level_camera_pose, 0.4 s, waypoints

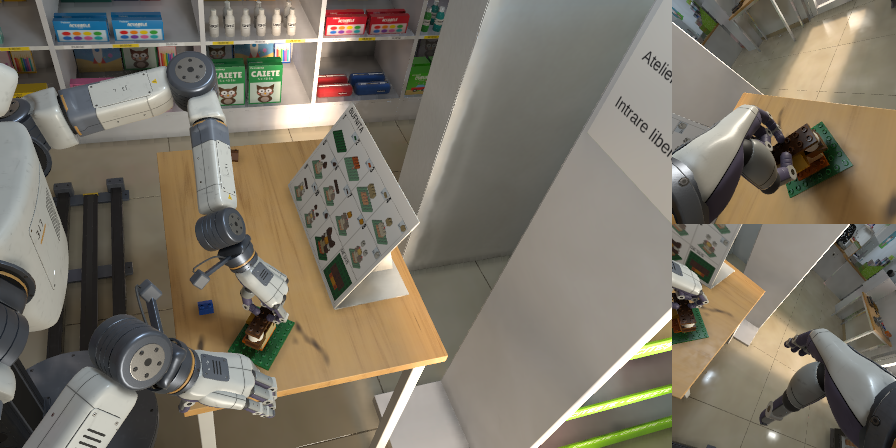R -66 768 357, 0 100 0, 97 0 25, 96, tips 15 -12 123, 21 106 124, 4 106 125, -13 107 122, -28 104 102. L -30 956 623, 1 100 -1, -91 1 41, 8, tips 17 -30 106, 18 -62 108, 7 -45 62, -10 -43 56, -22 -42 51. Base. Camera 1035, 9 72 68, 99 -12 0
R483692339500600500597500525096t500500500i500500500m500500500r500500500l500500500 L493739406501600499409501541008t500500500i500500500m500500500r500500500l500500500 B500500500

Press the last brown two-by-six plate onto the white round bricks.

L493738406501600499409501541013t500503500i500497500l501501501
